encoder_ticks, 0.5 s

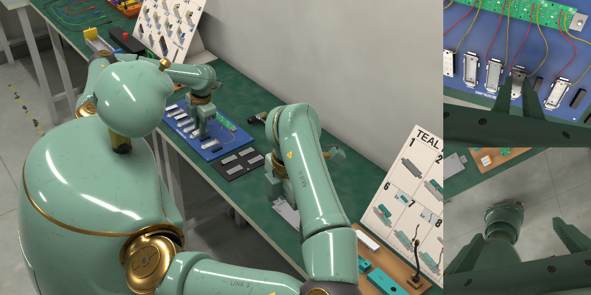R joints 130 54 -78 123 -108 139 -156, 345 -224 329, 0 0 -100, 0 -100 0, 110. L joints 93 80 -96 102 110 -98 65, 430 486 35, -4 11 -99, 20 -97 -12, 17. Torso joints 265. Base. Camera -13 -796 1041, 29 72 -63, 91 -40 -4
3529,2668,1159,3453,823,3633,267,110,3107,2958,953,3210,3305,934,2787,17,265,0,0,2048

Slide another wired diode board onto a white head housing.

3529,2668,1159,3453,823,3633,267,110,3102,2959,951,3211,3291,940,2786,14,265,0,0,2048
